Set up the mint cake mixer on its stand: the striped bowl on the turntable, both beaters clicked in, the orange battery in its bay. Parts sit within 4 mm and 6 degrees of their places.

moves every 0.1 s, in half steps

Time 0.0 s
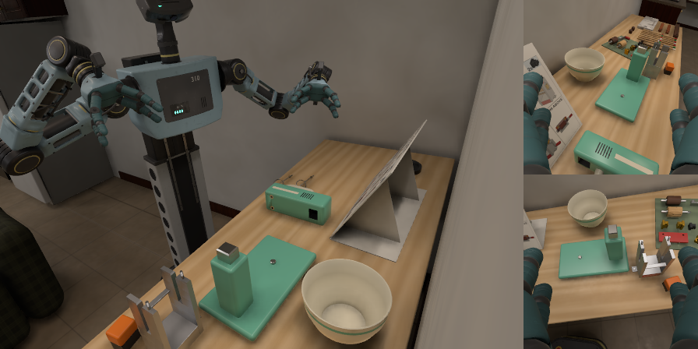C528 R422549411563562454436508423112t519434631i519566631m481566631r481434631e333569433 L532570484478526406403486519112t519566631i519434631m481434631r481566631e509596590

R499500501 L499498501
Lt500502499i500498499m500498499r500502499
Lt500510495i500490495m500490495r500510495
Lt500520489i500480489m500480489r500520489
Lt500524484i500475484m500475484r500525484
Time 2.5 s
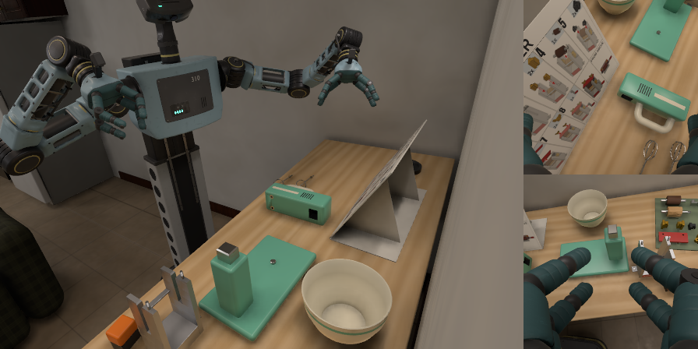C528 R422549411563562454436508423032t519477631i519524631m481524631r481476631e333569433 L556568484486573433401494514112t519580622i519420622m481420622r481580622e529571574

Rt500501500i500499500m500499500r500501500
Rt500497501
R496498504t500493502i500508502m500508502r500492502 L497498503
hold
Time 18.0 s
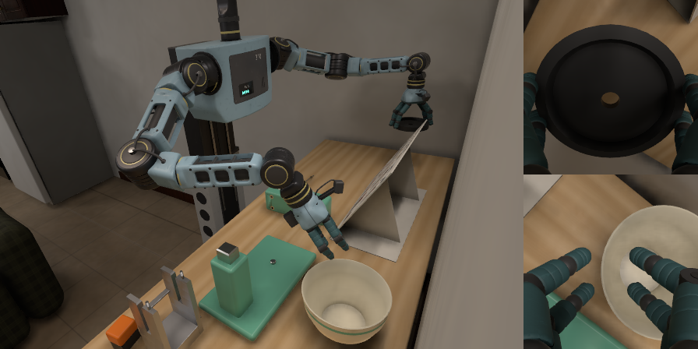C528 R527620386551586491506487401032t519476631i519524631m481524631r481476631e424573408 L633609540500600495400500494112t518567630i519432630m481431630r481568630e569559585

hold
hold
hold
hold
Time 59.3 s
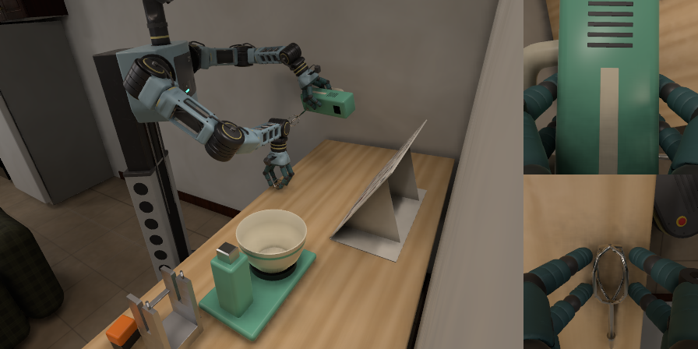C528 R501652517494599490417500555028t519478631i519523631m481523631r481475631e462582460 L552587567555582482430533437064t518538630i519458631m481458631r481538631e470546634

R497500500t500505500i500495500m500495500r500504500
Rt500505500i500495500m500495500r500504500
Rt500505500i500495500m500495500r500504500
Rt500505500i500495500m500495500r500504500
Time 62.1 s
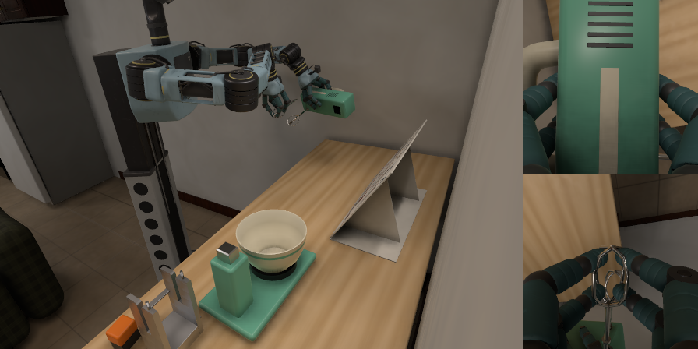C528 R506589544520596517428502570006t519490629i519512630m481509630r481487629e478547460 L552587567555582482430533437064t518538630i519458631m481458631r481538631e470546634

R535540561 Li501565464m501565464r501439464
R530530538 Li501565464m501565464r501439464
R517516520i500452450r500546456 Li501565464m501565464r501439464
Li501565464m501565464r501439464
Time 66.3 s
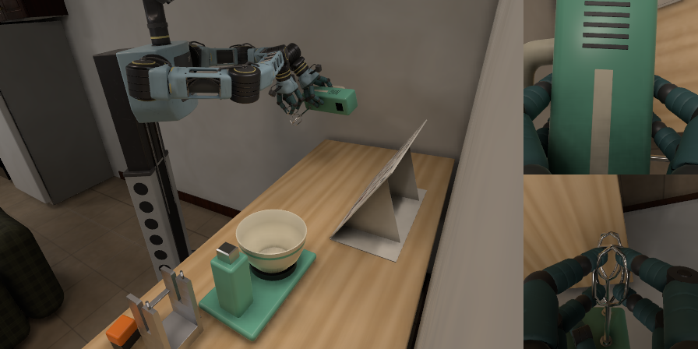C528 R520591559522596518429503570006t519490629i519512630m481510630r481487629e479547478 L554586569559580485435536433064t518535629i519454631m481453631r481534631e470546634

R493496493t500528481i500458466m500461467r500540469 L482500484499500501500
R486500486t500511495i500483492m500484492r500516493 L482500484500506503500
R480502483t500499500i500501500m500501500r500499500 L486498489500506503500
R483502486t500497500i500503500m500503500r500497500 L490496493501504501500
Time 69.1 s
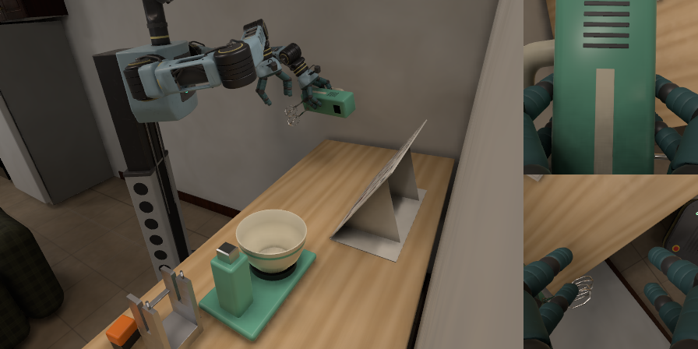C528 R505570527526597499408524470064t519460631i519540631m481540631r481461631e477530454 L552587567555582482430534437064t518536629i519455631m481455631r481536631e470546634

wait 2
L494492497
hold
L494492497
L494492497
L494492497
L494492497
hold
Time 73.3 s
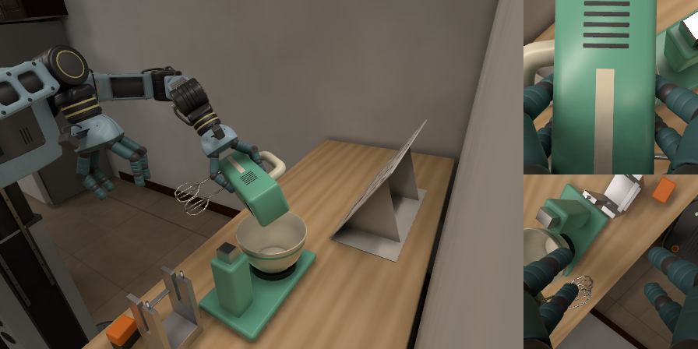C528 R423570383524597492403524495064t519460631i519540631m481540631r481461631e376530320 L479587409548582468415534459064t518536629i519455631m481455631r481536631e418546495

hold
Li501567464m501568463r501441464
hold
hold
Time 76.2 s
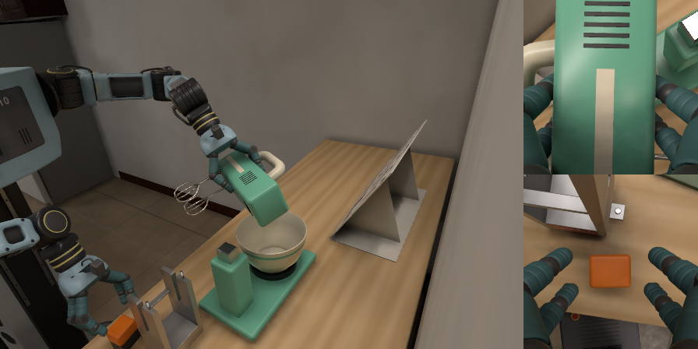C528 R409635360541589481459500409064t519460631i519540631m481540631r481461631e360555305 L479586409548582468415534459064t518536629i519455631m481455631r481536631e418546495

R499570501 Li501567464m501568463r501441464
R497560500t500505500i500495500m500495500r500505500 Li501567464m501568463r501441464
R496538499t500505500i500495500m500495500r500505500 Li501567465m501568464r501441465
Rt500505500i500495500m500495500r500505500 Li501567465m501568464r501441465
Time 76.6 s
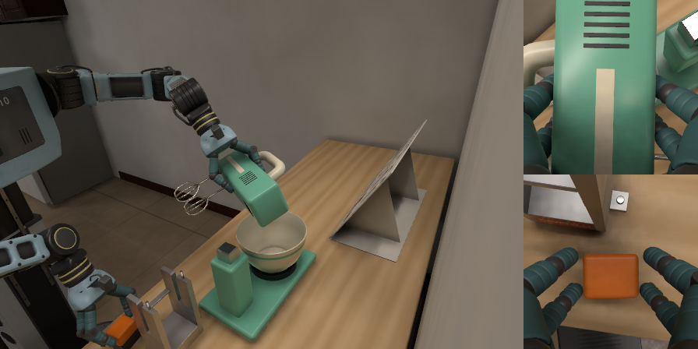C528 R409645360541589481459500409053t519465631i519535631m481535631r481465631e361560307 L479586409548582468415534459064t518536629i519455631m481455631r481536631e418546495

Rt500505500i500495500m500495500r500505500 Li501567464m501568463r501441464
Rt500505500i500495500m500495500r500505500 Li501567464m501568463r501441464
R497498500t500501500i500499500m500499500r500501500 Li501567464m501568463r501441464
Rt500517496i500474493m500474493r500525493 Li501567465m501568464r501441465
Rt500532487i500452476m500453476r500547476 Li501567465m501568464r501441465
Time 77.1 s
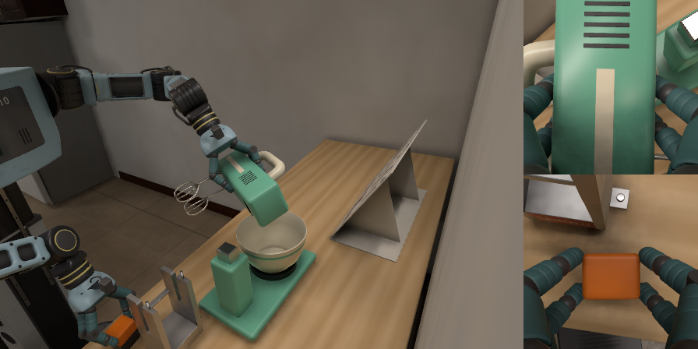C528 R409645360541589481459500409044t519470631i519531631m481531631r481470631e361560307 L479586409548582468415534459064t518536629i519455631m481455631r481536631e418546495

Rt500543477i500442458m500442458r500558458 Li501567464m501568463r501441464
Li501567464m501568463r501441464
R497494500t500540478r500556459 L494488500i501567464m501568463r501441464
R497478500 L496464499500502497500i501567465m501568464r501441465
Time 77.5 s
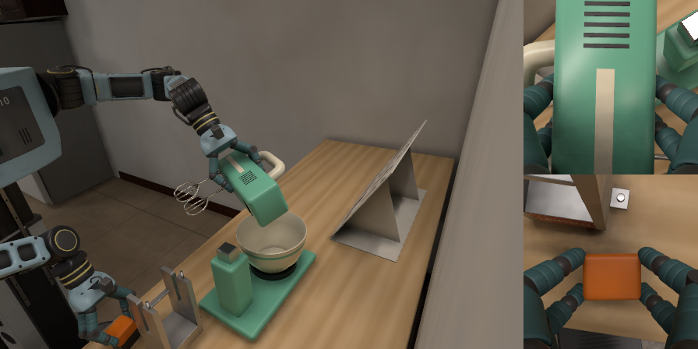C528 R409645360541589481459500409042t519472630i519530631m481530631r481472631e361560307 L479586409548582468415534459064t518536629i519455631m481455631r481536631e418546495

R497458500 L501436496497506494500i501567465m501568464r501442465
R497444500 L511410486492518483500i501567465m501568464r501441465
R497442500 L523400475486532469500i501567464m501568463r501441464
R497456500 L531410466483544452500i501567465m501568464r501441464
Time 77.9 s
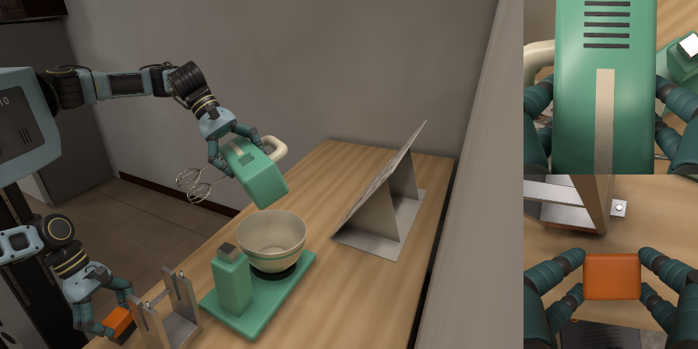C528 R409637360541589482459500409042t519472630i519530631m481530631r481472631e360557305 L481573406552575459415540466064t518536629i519456631m481455631r481536631e418543496

L534426463483552441500i501567465m501568464r501441464
L531446466483554432500i501567464m501568463r501441464
L525462472484554428500i501567464m501568463r501441464
L516472476487552425500i501567464m501568463r501441464
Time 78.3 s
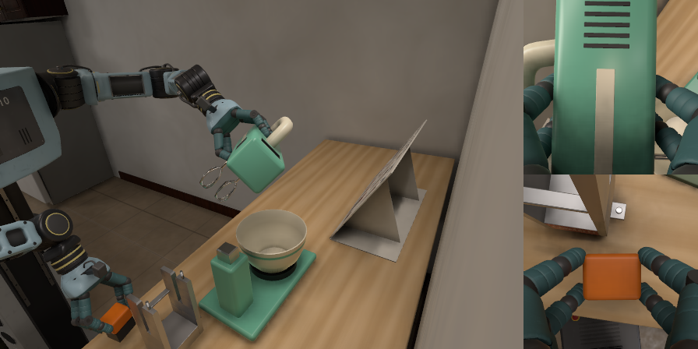C528 R409635360541589482459500409042t519472630i519530631m481530631r481472631e360556305 L487565399559550436428567486064t518536629i519456631m481455631r481536631e416545500

L506478483490548422500i501567465m501567464r501441464
L496482487492546421500i501567465m501567464r501441464
L486490492493542419500i501567465m501567464r501441464
L477506497493540419500
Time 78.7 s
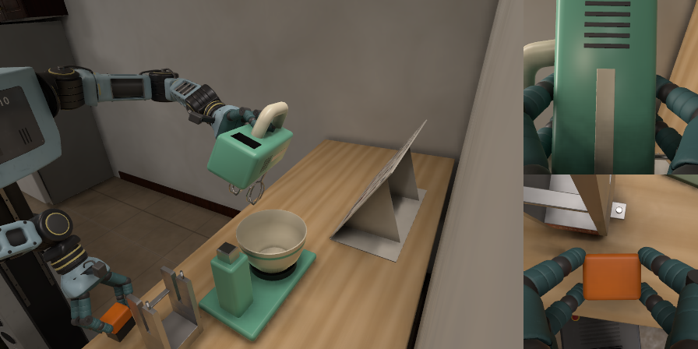C528 R409635360541589481459500409042t519472630i519530631m481530631r481472631e360556305 L488562397556521420461592497064t518536630i519456631m481456631r481536631e413549504

L469528500493536422500
L466558503494532432500
L467586504494524446500
L475604503496516465500
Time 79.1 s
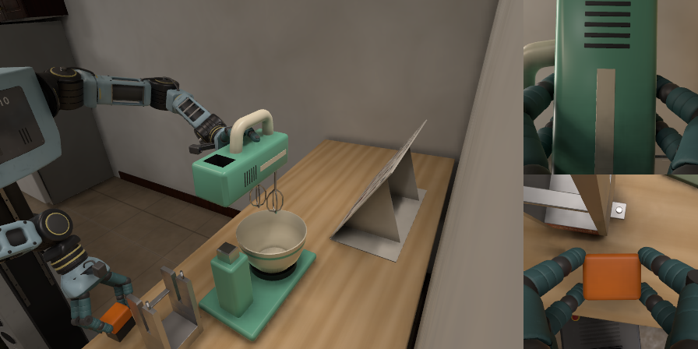C528 R409635360541589481459500409042t519472630i519530631m481530631r481472631e360556305 L483572397545499411497600498064t518536629i519456631m481456631r481536631e411555505

L483610500
Rt499539480i500443457 L490606499
L493602499i501567465m501567464r501441464
L494590500i501567465m501567464r501441464
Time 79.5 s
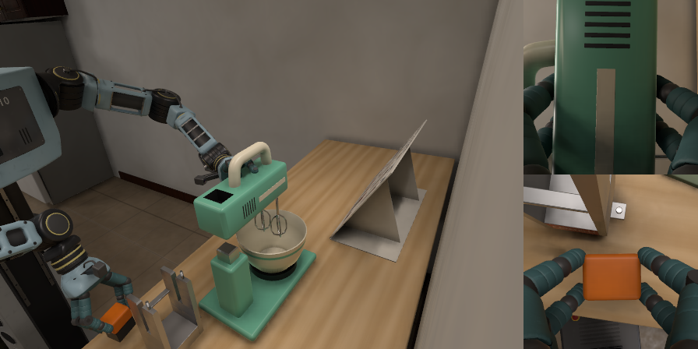C528 R409635360541589481459500409042t518472630i519530631m481530631r481472631e360556305 L482590397543496410502600497064t518536629i519456631m481456631r481536631e410564501

L494576500i501567465m501567464r501441464
L494548500i501567465m501567464r501441464
L494524500i501567465m501567464r501441464
Li501566465m501567464r501441464
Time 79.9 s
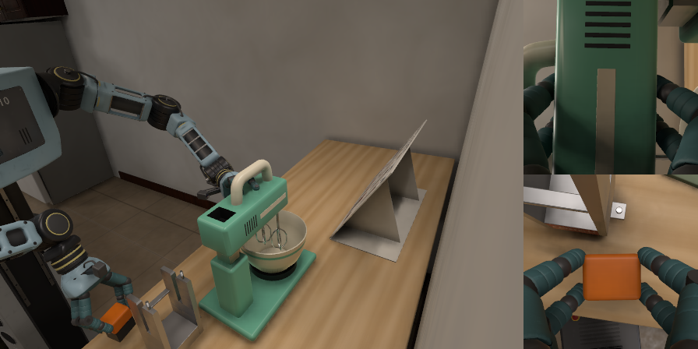C528 R409635360541589481459500409042t518472630i519530631m481530631r481472631e360556305 L482598397543496410502600497064t518537629i519456631m481456631r481537631e410568498

Li501566465m501567464r501441464
Li501566465m501567464r501441464
Li501566465m501567464r501441464
Li501566465m501567464r501441464
Li501566465m501566464r501441464
L499496501i501566465m501566464r501441464
Li501566465m501566464r501440464
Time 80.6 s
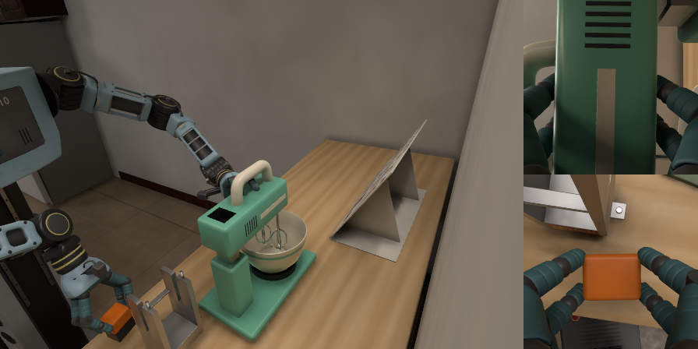C528 R409635360541589481459500409042t518472630i519530631m481530631r481472631e360556305 L482598397543497410502600497064t518537629i519456631m481456631r481537631e410568498

Li501566465m501566464r501441464
Li501566465m501566464r501441464
Li501566465m501566464r501441464
Li501566465m501566464r501440464
Li501566465m501566464r501440464
L496500499i501566465m501566464r501441464
L493508499i501566465m501566464r501441464
L493518499i501566465m501566464r501441464
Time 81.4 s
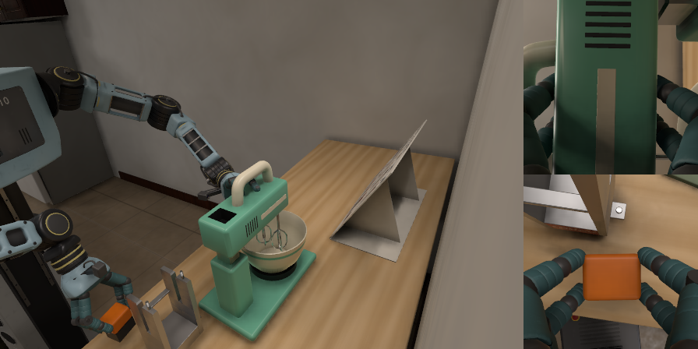C528 R409635360541589481459500409042t518472630i519530631m481530631r481472631e360556305 L482599397543497410502600497064t518537629i519456631m481456631r481537631e410568497

L493522499i501566465m501566464r501440464
L496520499i501566465m501566464r501440464
Li501566465m501566464r501440464
L496504499i501566465m501566464r501440463
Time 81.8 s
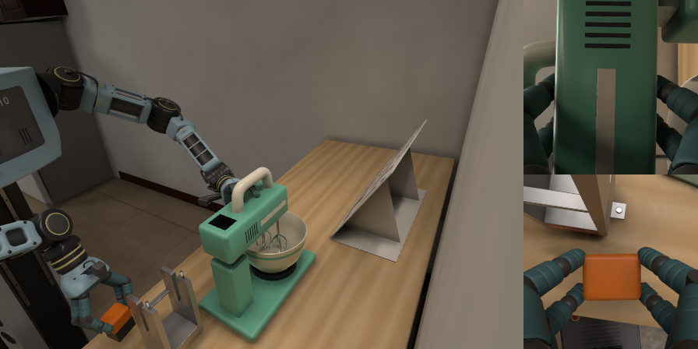C528 R409635360541589481459500409042t518472630i519530631m481530631r481472631e360556305 L482603397543497410501600497064t518537629i519456631m481456631r481537631e410570496

L496496499i501566465m501566464r501441464
Li501566465m501566464r501441464
Li501566465m501566464r501441464
R496494499 L496496499i501566465m501566464r501440464
R496470499 L496504499i501566465m501566464r501440464
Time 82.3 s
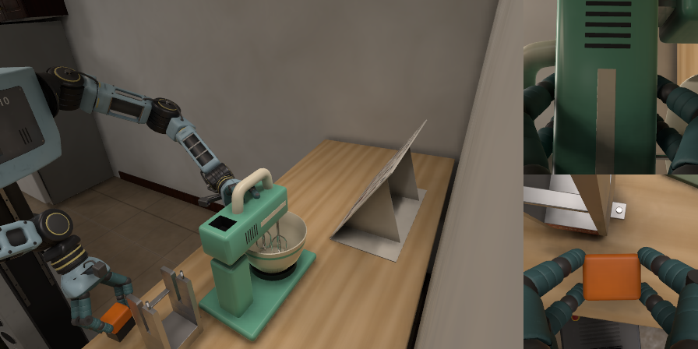C528 R409635360541589481459500409042t518472630i519530631m481530631r481472631e360556305 L482603397543497410502600497064t518537629i519456631m481456631r481537631e410570496

R497438500e500464489 L496514499i501566465m501566464r501440464
R500398500500498500500 L496520499i501566465m501566464r501440464
R503364500499496499500 L496524499t500467490i501555480m501555479r501450478
R508342500500490500500 Lt500488498i501521498m501521498r501481497
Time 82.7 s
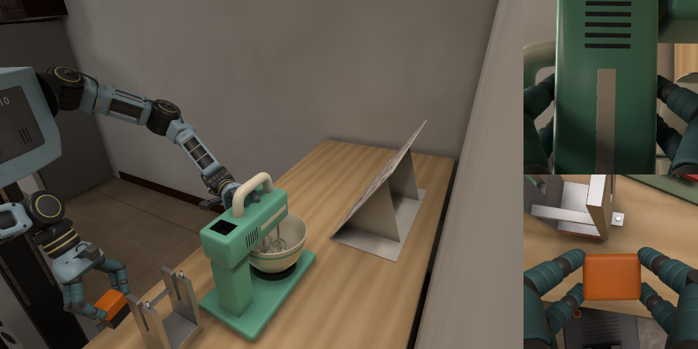C528 R409622360541589482459500409042t518472630i519530631m481530631r481472631e359549302 L482607397543497410502600497064t518537629i519456631m481456631r481537631e410572494

R514334500500486500500 Lt500501500i500499500m500499500r500501500
R524332501500478500500 L497498500500500500500t500503500i500497500m500497500r500503500
R537334503499468501500 Lt500504500i500494500m500494500r500504500
R554340503499456501500e483426492 Lt500514501i500486500m500486500r500513500
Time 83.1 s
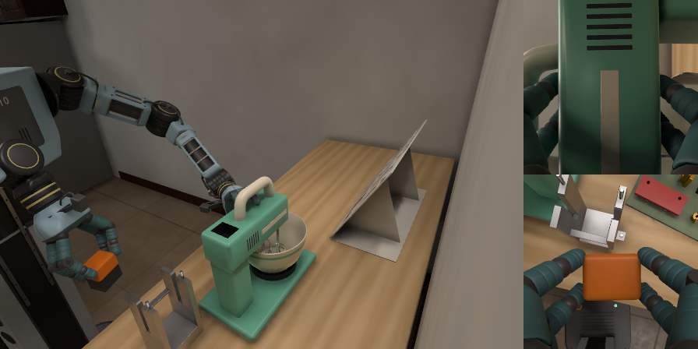C528 R413596360543589486469500405042t518472630i519530631m481530631r481472631e357536299 L482608397543496410502600497072t518542629i519454631m481454631r481543631e410572494

R571350503499444501500e489434500 L494498503t500514501i500490500m500491500r500513500
R583376504500434500500 L484500524i500497500m500497500r500512500
R595404504500426500500 L475500551t501502501r500503500
R600428504500422500500 L463498576t501498501r500499500
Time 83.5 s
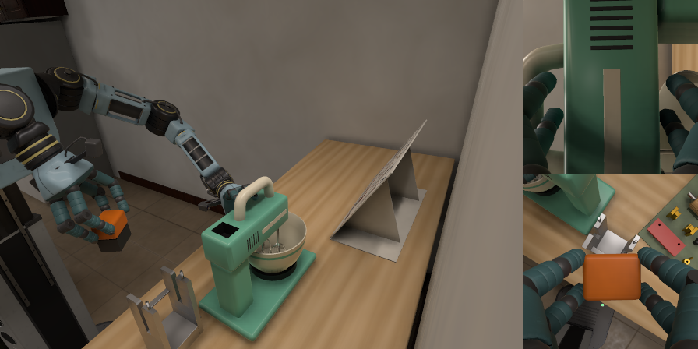C528 R426575361543590501503499400042t518472630i519530631m481530631r481472631e356528300 L480608400543497410501600497092t518555631i519446631m481447631r481555631e408572497

R605444506500418500500 L455496591r500497500
R606456507500418500500 L451496598t500498500
R606468507500418500500 L452494596
R607484508500420500500 L456496589
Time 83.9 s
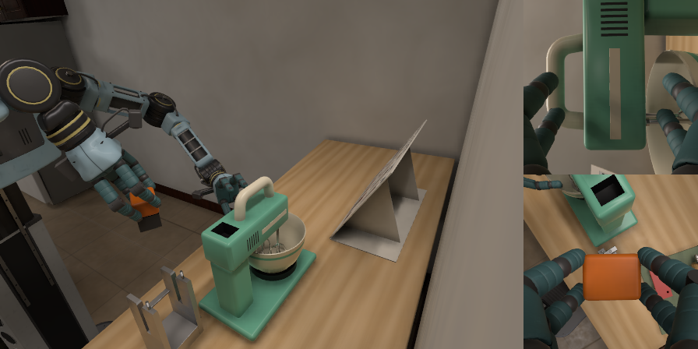C528 R443567363537591520547500412042t518472630i519530631m481530631r481472631e363528305 L473607415543497410501600497088t519552631i519447631m481448631r481553631e402568509

R605504511500424500500 L462496578
R593532517501436499500 L472498554
R576558520500448497500
R552572518500468497500t501539481i499443457m499443457r499555459
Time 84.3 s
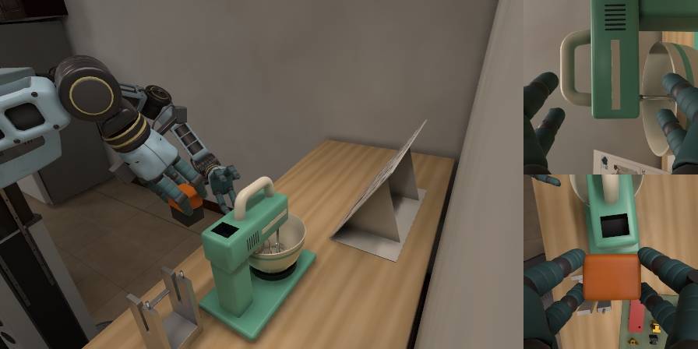C528 R459570365526591533577501436042t518472630i519530631m481530631r481472631e374532317 L469607425543497410501600497088t519552631i519447631m481448631r481553631e398564516

R530572516499482499500
R513552510
R501530504
hold
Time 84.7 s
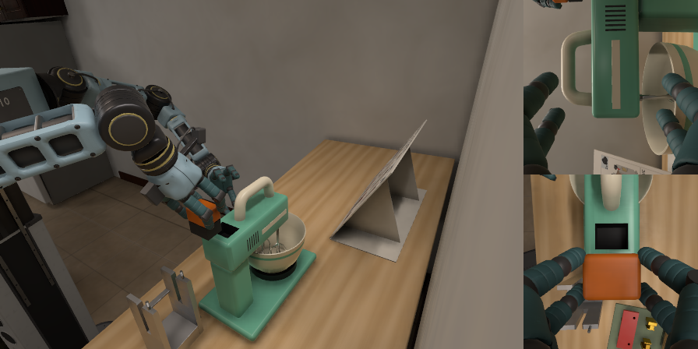C528 R463579368524591534581501442042t519472630i519530631m481530631r481471631e378536322 L468607425543497410501600497088t519552631i519447631m481448631r481553631e398564516

hold
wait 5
L497498497
hold
hold
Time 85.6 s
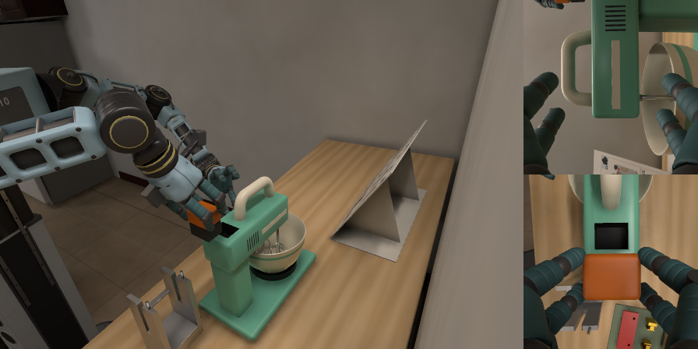C528 R463580368524591534581500442042t519472630i519530631m481530631r481471631e378537322 L468607425543496410502600497088t519552631i519447631m481448631r481553631e398564516

R508498517
R520498534
R533498549
R534500551
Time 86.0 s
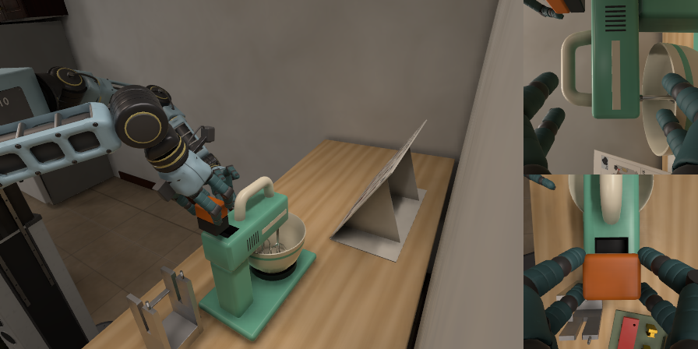C528 R467580373524591534581501442042t519472630i519530631m481530631r481472631e380536328 L468607425543497410502600497088t519552631i519447631m481448631r481553631e398564516

R525512540
R511524523
R501534507
R496534499
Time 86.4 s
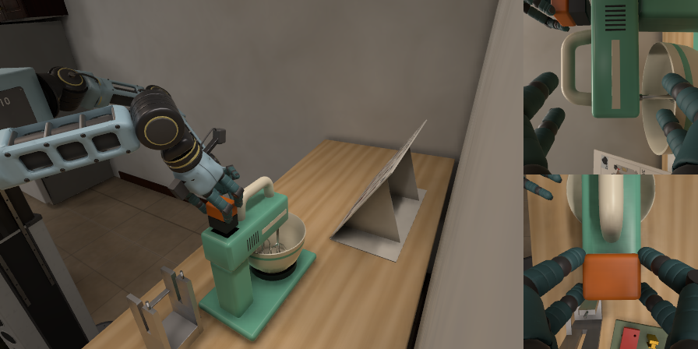C528 R470584377524591534581500442042t519472630i519530631m481530631r481472631e383538335 L468607425543496410501600497088t519552631i519447631m481448631r481553631e398564516

R496524499
R496512499
hold
hold
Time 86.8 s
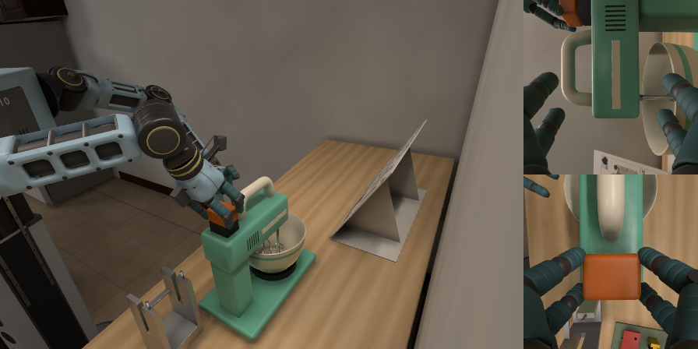C528 R470586377524591534581500442042t519472630i519530631m481530631r481472631e383539335 L469607425543496410501600497088t519552631i519447631m481448631r481553631e398564516

hold
hold
hold
R496508499
R496520499
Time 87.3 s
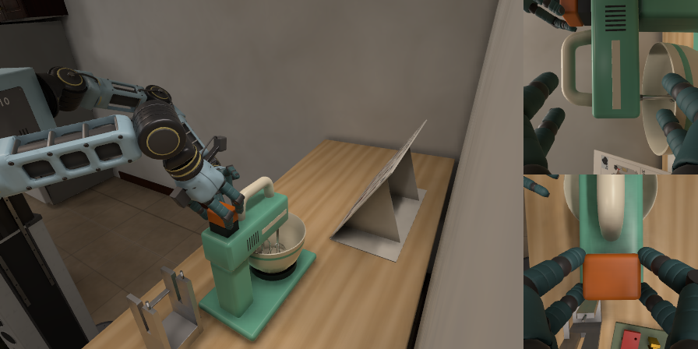C528 R470587377524591534581500442042t519472630i519530631m481530631r481472631e383539334 L468607425543496410502600497088t519552631i519447631m481448631r481553631e398564516

R496528499
R496530499t499531488i500451472m500452472r500547473
Rt500511498i500481495m500481495r500518495
Rt500499500i500501500m500501500r500499500
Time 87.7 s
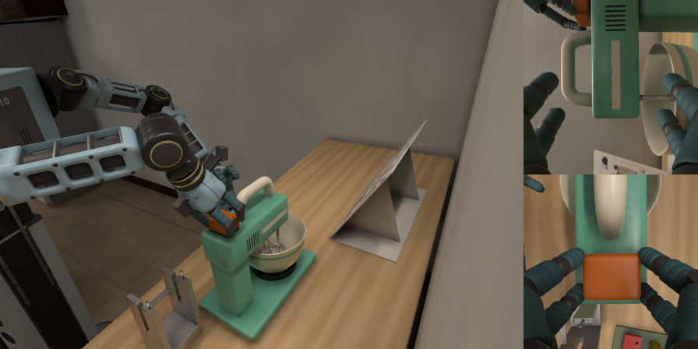C528 R470592377524591534581500442044t519471630i519531631m481531631r481471631e383542335 L469607425543496410501600497088t519552631i519447631m481448631r481553631e398564516

Rt501497500i500503500m500503500r500497500
Rt500496500i500505500m500505500r500495500
Rt500490500i500509500m500509500r500490500
R496498499m500509500r500490500
